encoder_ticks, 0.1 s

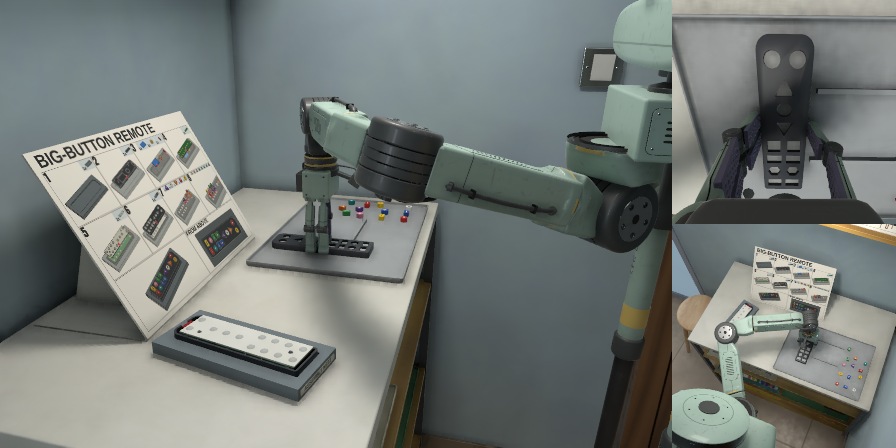R joints -38 106 88 102 -107 -89 -63, 703 -125 25, -1 1 -100, -2 -100 -1, 57. Torso joints 597. Camera 444 846 419, 22 -92 -34, -97 -23 0
1616,3257,3044,3212,834,1030,1328,57,597

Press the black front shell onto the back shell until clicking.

1616,3257,3044,3212,834,1030,1329,49,597
